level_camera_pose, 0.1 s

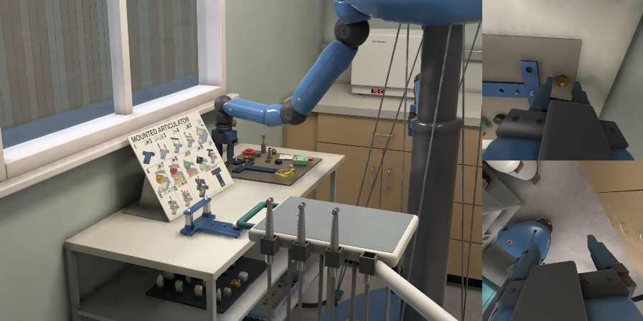R 771 680 2658, 0 100 0, 82 0 57, 94. L -71 720 2390, 0 100 0, -84 0 55, 41. Base. Camera 1563, 0 29 96, 100 1 0
R693670915500600500582500557094 L482680847500600500416500555041 B500500500

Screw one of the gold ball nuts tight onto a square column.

L482684847
